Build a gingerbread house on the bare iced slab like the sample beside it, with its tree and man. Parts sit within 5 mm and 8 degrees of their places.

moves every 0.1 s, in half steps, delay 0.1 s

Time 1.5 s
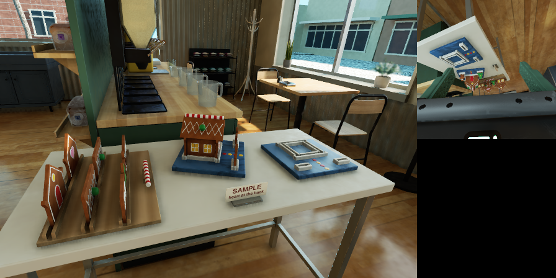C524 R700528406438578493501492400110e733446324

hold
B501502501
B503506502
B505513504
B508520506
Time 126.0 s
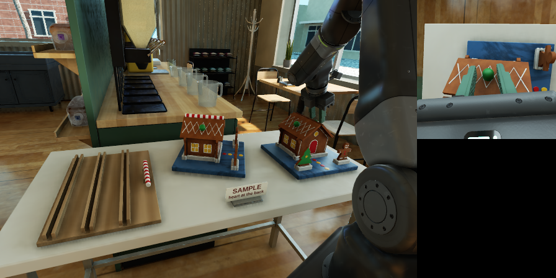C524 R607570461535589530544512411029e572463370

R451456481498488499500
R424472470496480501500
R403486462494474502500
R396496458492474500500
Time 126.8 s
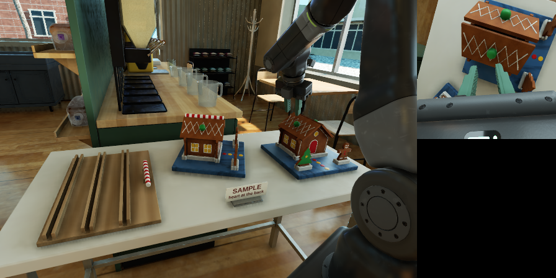C524 R572564448525591532570506429029e560456355

R394516461494472502500
R396518460496472501500
R396518460496472501500
R396520460496472501500
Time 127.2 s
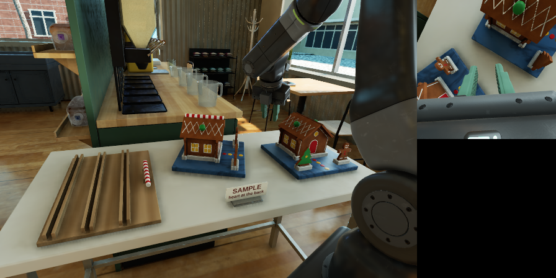C524 R552567441519592533581504442029e555455352

R396520460498472501500
R396520460498472501500
R396520460498472501500
R396520460498472501500
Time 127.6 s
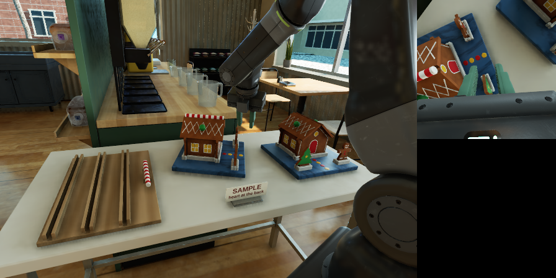C524 R529572433512593535592503460029e547456349

R396520460498470501500
R396520460500470500500
R397520462500472500500
R397520462501472502500
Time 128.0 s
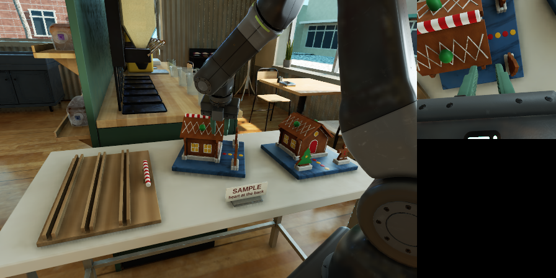C524 R507576425505593536598502480029e538458347

R399520461501472502500
R398522459502472499500
R398524459502472499500
R399526461502472499500
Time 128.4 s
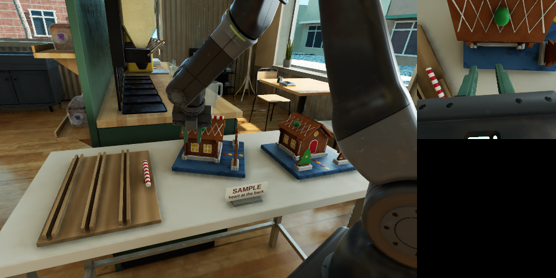C524 R482582416497593537600501503029e524463345

R401528463504472501500
R403532462504474501500
R413536466504476501500
R425536472502480499500
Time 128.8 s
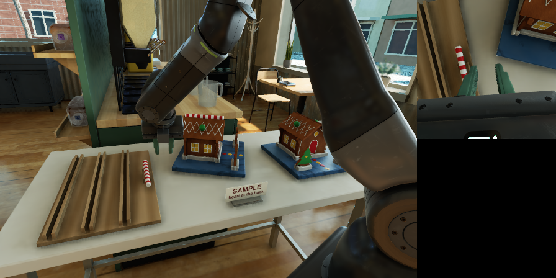C524 R463587409491592538598501521029e515468343

R455536482500486500500
R481530491
R498516499501498502500
hold
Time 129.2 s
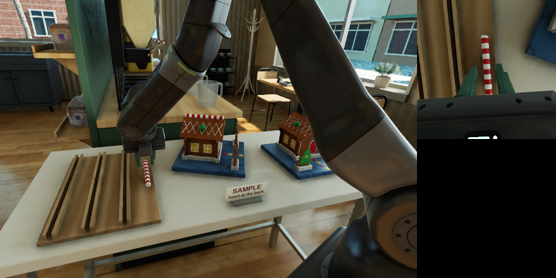C524 R452596405488592538595500531029e507474344

R504498499
hold
R502500499
R504510501500502500500
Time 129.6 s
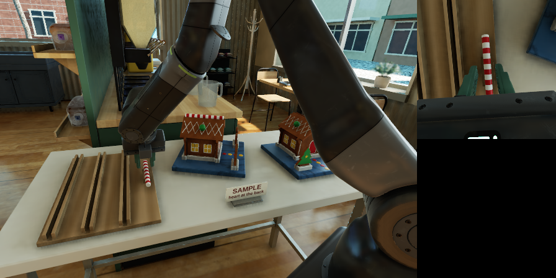C524 R452596405487591538595500531029e507474344

R504522501
R504526501
R504522499
R504512499
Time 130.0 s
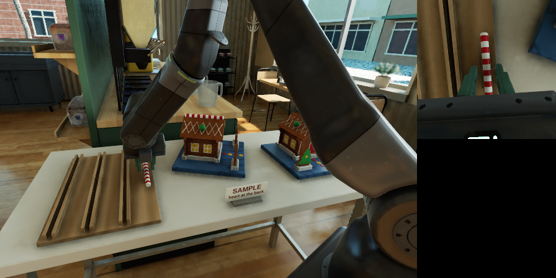C524 R452600405488592538595500530029e505476345

hold
hold
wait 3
R502500501
hold
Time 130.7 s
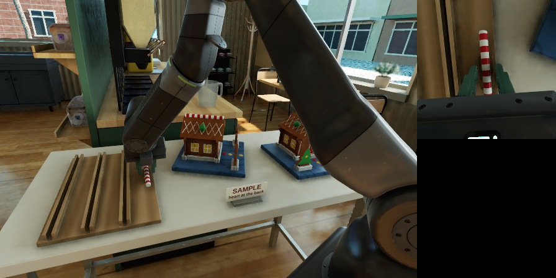C524 R452602405488592538595500530029e504477346

hold
hold
R502498499500500500480
hold
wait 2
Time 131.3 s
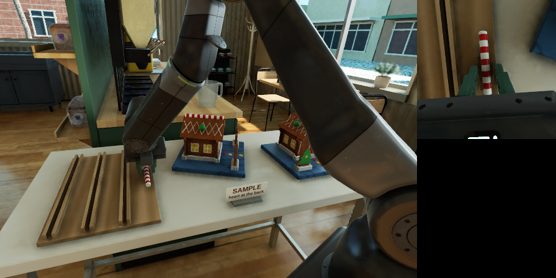C524 R452602405488592538595500530028e504477346

hold
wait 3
R504480499
R504458501
R514430504
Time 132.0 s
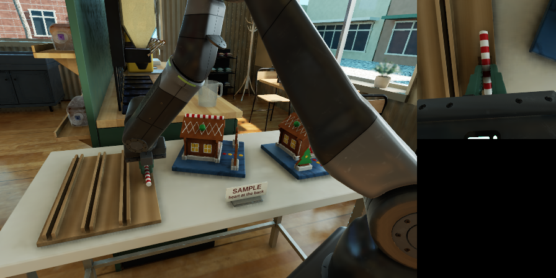C524 R452599405488592538595500530013e506475344

R526414509
R546410515
R563418523
R578428529
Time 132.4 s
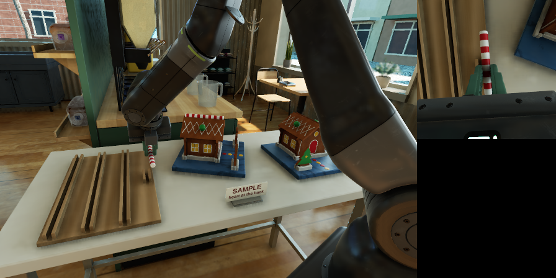C524 R457584407488592538595500530013e515467342

R585438533
R593450533
R596456534
R596462536
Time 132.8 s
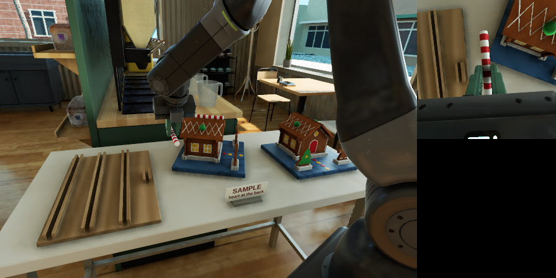C524 R475571414487592538595500531013e530458340

R598466535
R599470537
R601472537
R601474537
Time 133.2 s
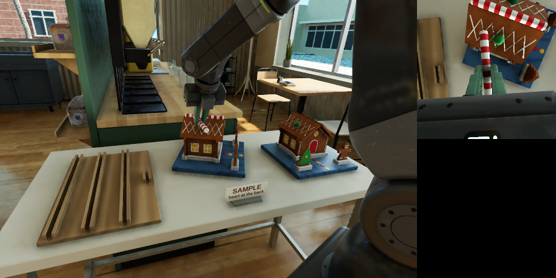C524 R495564421487592538595501531013e543454339

R601476537502502499500
R601478537
R601480537
R601480537
